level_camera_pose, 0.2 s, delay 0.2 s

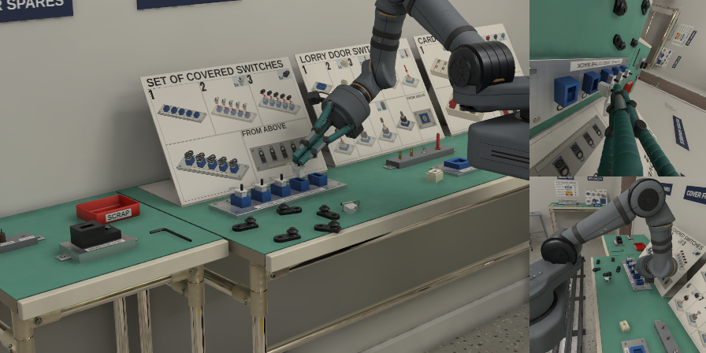R 68 516 1892, -65 53 -54, 35 -42 -83, 6. Base. Camera 601, -1 28 96, 100 2 0
R517629723435553446535458417006 B500500500

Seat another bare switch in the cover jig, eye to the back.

R517631723434554447532457416000
